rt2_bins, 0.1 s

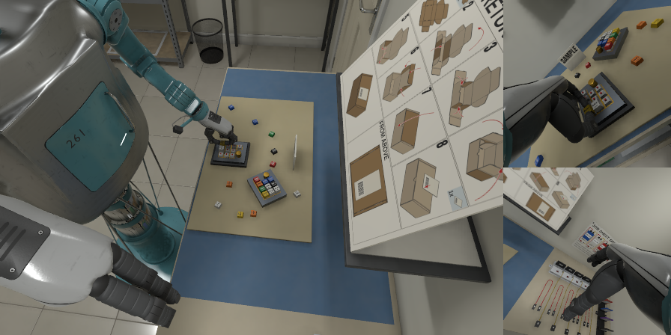R 472 -287 529, 0 0 -100, 100 0 0, 96, tips 15 -12 123, 21 106 124, 4 106 125. L 313 250 33, 0 0 -100, -97 -23 0, 5, tips 17 -32 106, 18 -60 108, 6 -44 67. Base. Camera 628 -307 818, -20 52 -83, 95 32 -3

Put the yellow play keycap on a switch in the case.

0 128 128 128 128 128 128 0 128 128 128 128 128 128 128 128 128 128 128 127 128 128 128 242 128 130 129 128 126 129 128 128 129 128 128 128
